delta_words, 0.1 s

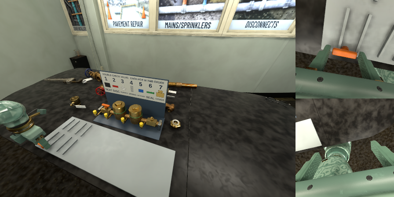R 304 92 93, 1 100 0, 94 0 -35, 110. L -505 469 275, 0 100 -1, 95 0 -32, 61. Base. Head 6 36. Camera 499, 0 59 81, 100 0 0

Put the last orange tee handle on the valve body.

R right 0 L near 1 tipaway 0 close 23 B500500500
